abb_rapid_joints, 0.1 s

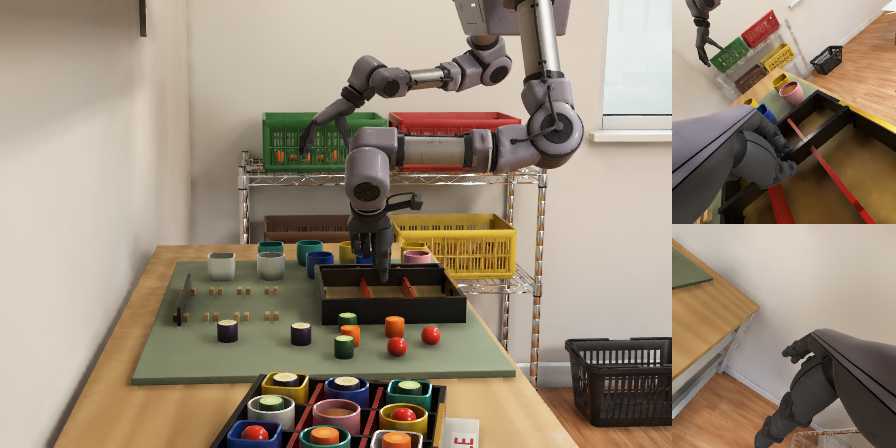R joints -35 45 130 16 -54 34, 340 -380 190, 0 0 -100, 100 0 0, 96, tips 15 -12 123, 26 105 124, 5 106 125, -16 106 122, -40 102 103. L joints -11 24 103 62 -95 -89, 284 292 57, -6 -2 -100, 13 99 -3, 1, tips 18 -38 124, 21 -55 124, 5 -53 125, -11 -40 66, -27 -38 60. Torso joints 732. Base. Camera 482 1916 478, -7 -98 -20, -100 7 0
T_ROB_R: MoveAbsJ [-34.8,45.3,130.0,15.9,-54.2,34.4], vmax, fine, tool0;
T_ROB_R: g_MoveTo 96.0;
T_ROB_R: Set_thumb [15.0,-12.1,123.1];
T_ROB_R: Set_index [25.9,105.4,124.4];
T_ROB_R: Set_middle [5.0,106.3,125.3];
T_ROB_R: Set_ring [-16.1,106.2,121.7];
T_ROB_R: Set_little [-39.7,102.0,103.2];
T_ROB_L: MoveAbsJ [-11.0,24.3,102.8,62.3,-94.7,-89.3], vmax, fine, tool0;
T_ROB_L: g_MoveTo 1.5;
T_ROB_L: Set_thumb [17.6,-37.9,124.1];
T_ROB_L: Set_index [21.2,-55.2,124.4];
T_ROB_L: Set_middle [5.0,-53.4,124.7];
T_ROB_L: Set_ring [-11.3,-40.0,66.1];
T_ROB_L: Set_little [-27.0,-37.5,59.5];
Set_torso [731.9];
Set_base [0.0,0.0,0.0];

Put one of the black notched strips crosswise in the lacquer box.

T_ROB_L: MoveAbsJ [-10.9,24.1,102.5,62.1,-94.6,-89.6], vmax, fine, tool0;
T_ROB_L: g_MoveTo 0.1;
T_ROB_L: Set_thumb [18.3,-46.4,121.4];
T_ROB_L: Set_index [20.5,-50.3,122.6];
T_ROB_L: Set_middle [5.0,-50.0,122.9];
T_ROB_L: Set_little [-27.0,-37.6,60.0];
